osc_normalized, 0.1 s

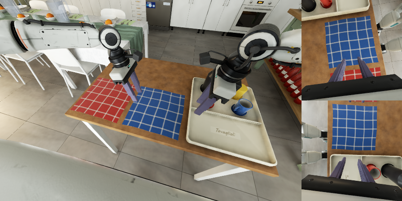R 447 -105 110, 3 15 -99, 99 -16 0, 48. L 473 170 75, -1 -26 -97, -100 4 0, 47. Base. Head 14 52. Camera 143 19 480, 60 15 -78, 25 -97 0

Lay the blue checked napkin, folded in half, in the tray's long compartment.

[0.025, 0.118, -0.081, -0.031, 0.003, 0.041, 0.25, 0.002, 0.001, -0.022, 0.000, 0.000, 0.000, 0.26, 0.000, 0.000, 0.000, 0.000, 0.000]
